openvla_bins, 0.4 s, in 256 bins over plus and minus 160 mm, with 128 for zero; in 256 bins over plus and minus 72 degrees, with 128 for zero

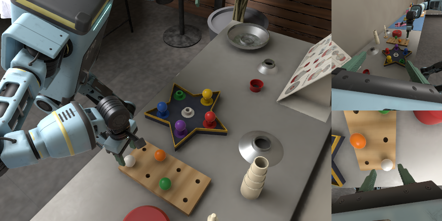R -126 142 869, 7 66 75, -42 70 -57, 60. L 179 -428 1016, -9 94 -33, -89 8 44, 110. Base. Camera 838, -8 -65 -76

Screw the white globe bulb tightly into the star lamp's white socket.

130 146 149 128 128 128 139 128 128 128 128 128 128 255 128 128 128
